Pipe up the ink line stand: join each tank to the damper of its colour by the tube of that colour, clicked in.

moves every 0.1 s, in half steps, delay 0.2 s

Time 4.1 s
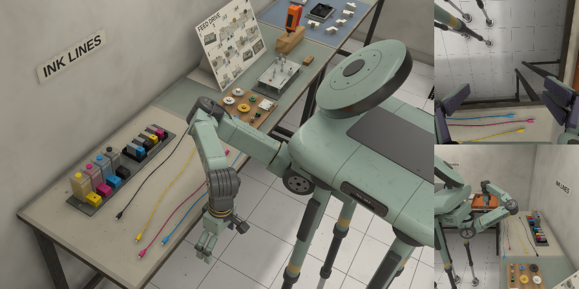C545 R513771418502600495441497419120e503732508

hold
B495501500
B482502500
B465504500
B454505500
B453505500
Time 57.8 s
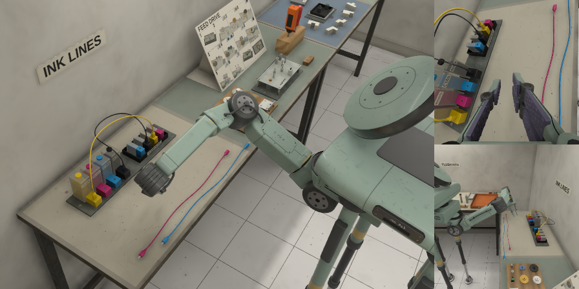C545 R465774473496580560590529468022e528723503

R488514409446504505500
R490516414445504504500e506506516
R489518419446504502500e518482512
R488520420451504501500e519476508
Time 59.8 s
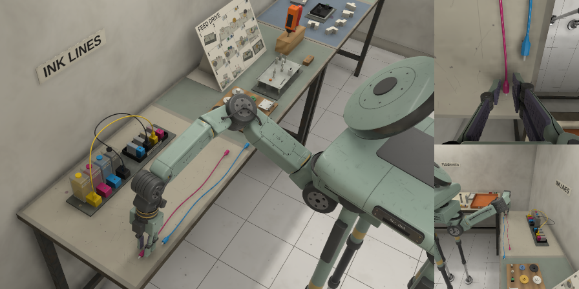C545 R461797431493599488585500447022e527723502

R500502500500500500478
hold
hold
hold
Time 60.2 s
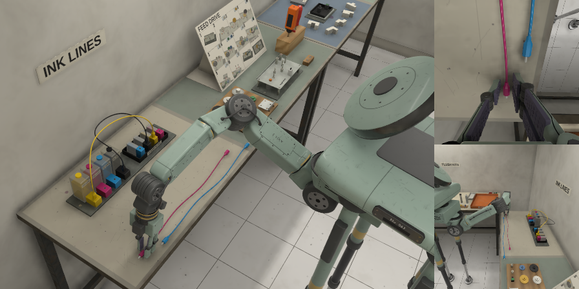C545 R461798431493599488585500447021e527723502

hold
hold
hold
hold
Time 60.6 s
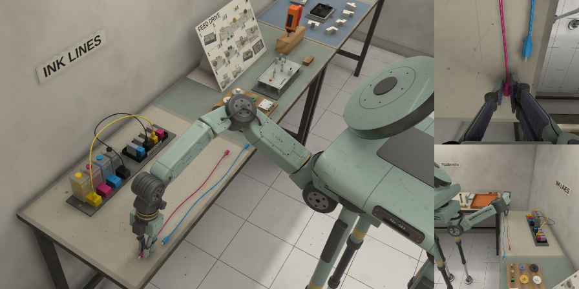C545 R461798431493599488585500447012e527724503

hold
hold
R498478503e501502503
R495456511504498501500e501504506
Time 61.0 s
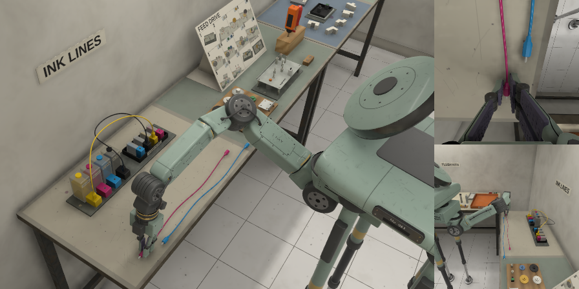C545 R461798431493599488585500447011e527724503

R489440524517488504500e495506497
R483442537529480507500e489506488
R480450542538472508500e484508480
R477462545542470509500e481512478
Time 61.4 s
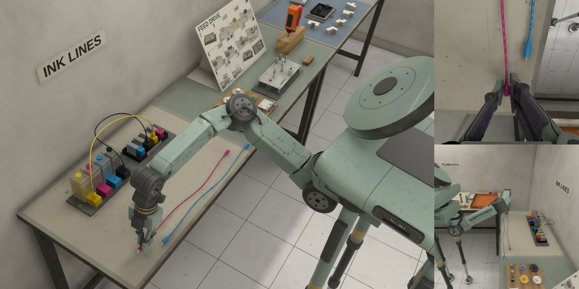C545 R460791433492599492587503450011e527724503

R474470547544470510500e482514481
R473472549546470511500e488506482
R472476553546470511500e494506491
R471478555546468511500e497500493
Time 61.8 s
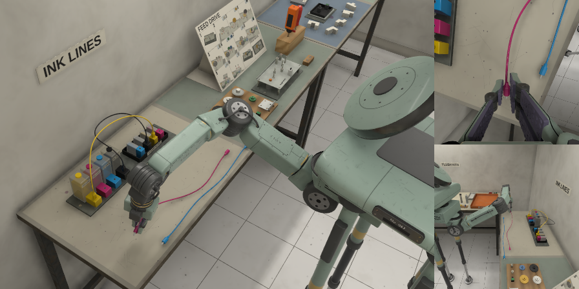C545 R455782442485597517594520472011e524727500

R469484554544468510500
R466486555544468510500e504492501
R466488555544468510500e502504508
R467494550544470510500e503506514
